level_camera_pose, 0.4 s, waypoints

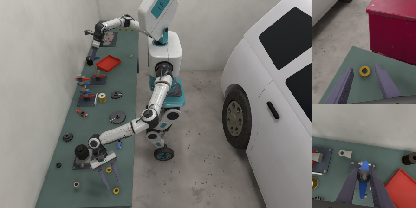R -456 892 1287, -37 93 -2, -4 1 100, 31. L -186 1063 382, 34 77 -54, -84 0 -54, 53. Base. Camera 1129, 3 74 67, 100 -4 0
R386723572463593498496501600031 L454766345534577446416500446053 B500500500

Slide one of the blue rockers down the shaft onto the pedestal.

R386744572463593498496501600021 L455770344
